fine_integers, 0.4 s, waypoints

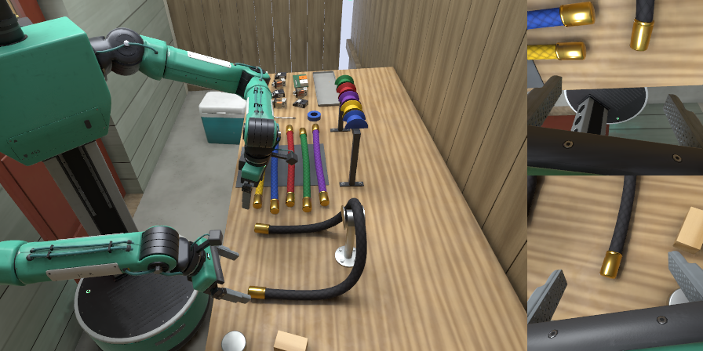R 697 183 130, 24 61 -76, 93 -36 1, 110. L 494 371 141, -17 -11 -98, 58 -81 -1, 110. Camera 1138 -1 828, -64 41 -65, 60 80 -8
69664,18341,12963,-21615,-14924,-8150,10990,49425,37093,14121,29276,9442,-2999,11000

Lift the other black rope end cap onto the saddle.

70318,16537,15706,-21576,-14949,-7991,10990,46481,36529,16509,29245,9380,-3116,11000
